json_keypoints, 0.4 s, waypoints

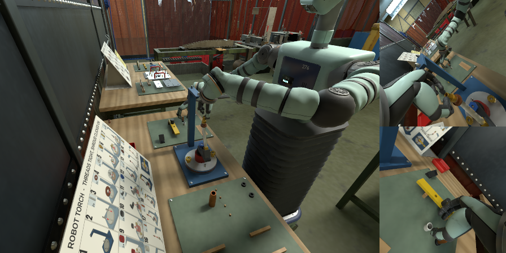R 491 -360 58, 0 0 -100, 100 2 0, 29, tips 13 18 104, 20 60 105, 6 60 105. L 523 9 273, 0 -2 -100, 0 100 -2, 10, tips 15 -23 91, 15 -56 92, 5 -37 63. Base. Camera 781 569 624, -28 -79 -55, -95 32 1
{"right": {"points": [491.5, -360.4, 178.1, 466.7, -360.7, 58.1, 515.8, -359.7, 58.0], "thumb": [12.7, 18.4, 104.5], "index": [19.5, 59.8, 105.0], "middle": [5.7, 60.4, 105.1]}, "left": {"points": [523.4, 11.3, 393.3, 523.5, 23.6, 273.0, 523.5, -6.6, 273.7], "thumb": [14.5, -23.2, 90.6], "index": [14.6, -55.6, 91.8], "middle": [5.0, -36.6, 62.6]}, "base": [0.0, 0.0, 0.000]}

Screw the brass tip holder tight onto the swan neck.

{"right": {"points": [491.6, -360.4, 177.9, 466.7, -360.8, 57.9, 516.0, -359.8, 57.8], "thumb": [12.8, 18.5, 104.5]}, "left": {"points": [523.2, 8.4, 373.4, 524.1, 21.5, 253.2, 524.1, -8.9, 253.7], "thumb": [14.4, -23.2, 91.0], "index": [14.8, -56.0, 92.1]}, "base": [0.0, 0.1, 0.000]}
